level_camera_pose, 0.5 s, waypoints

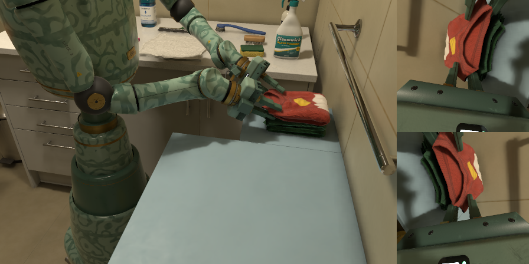R 214 479 818, 91 41 0, 40 -91 -12, 22. L 245 478 922, 77 40 -49, -41 91 10, 22. Base. Camera 539, 0 56 83, 100 0 0
R554620454591541500540409488022 L561620481577540451459591510022 B500500500

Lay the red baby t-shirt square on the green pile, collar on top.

R530615454591541500540409488022 L541615494577540451459591510022
